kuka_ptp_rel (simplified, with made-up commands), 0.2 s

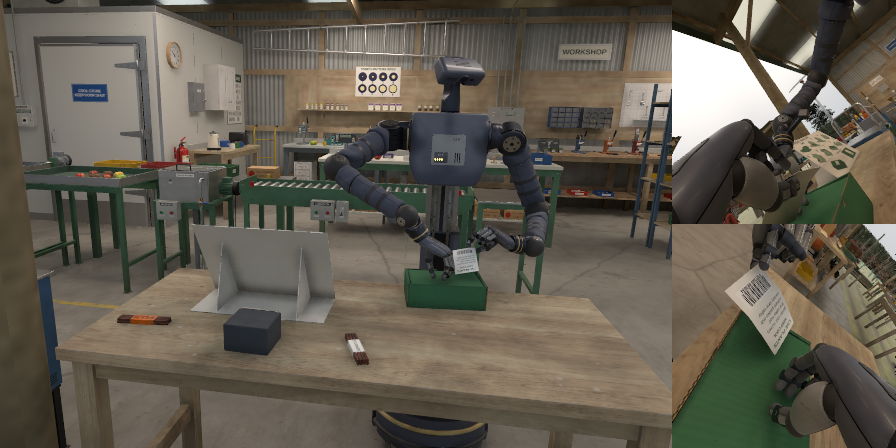R joints 70 32 -105 93 94 -30 -35, 457 -20 94, 0 4 -100, 7 100 4, 15, tips 15 32 124, 21 62 125, 4 62 125, -13 62 121, -28 64 109. L joints -20 26 -8 105 128 -59 -107, 343 89 165, 30 -83 -47, -16 44 -88, 4, tips 17 -33 124, 15 -61 126, 7 -44 74, -10 -41 66, -21 -39 59. Torso joints 819. Base. Camera 2013 -96 611, -96 -17 -23, -17 98 2

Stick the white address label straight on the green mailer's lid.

R: PTP_REL {A1 0.48, A2 0.44, A3 -0.19, A4 1.15, A5 -0.77, A6 0.00, A7 1.20}
R: GRIP(15.2)
L: PTP_REL {A1 -0.01, A2 0.01, A3 0.00, A4 0.06, A5 -0.01, A6 0.03, A7 0.02}
L: GRIP(4.5)
